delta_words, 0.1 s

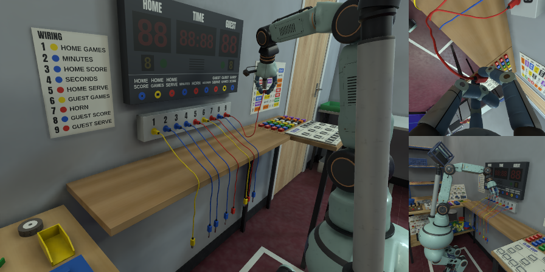R 278 125 1046, 15 89 42, 28 -45 85, 21, tips 0 28 100, 12 4 146, -14 5 146. Base. Camera 1262, 1 32 95, 100 -5 0

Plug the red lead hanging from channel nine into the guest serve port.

R left 36 up 34 near 3 ccw 17 close 15t500500500i488499495m512498495 B500500500
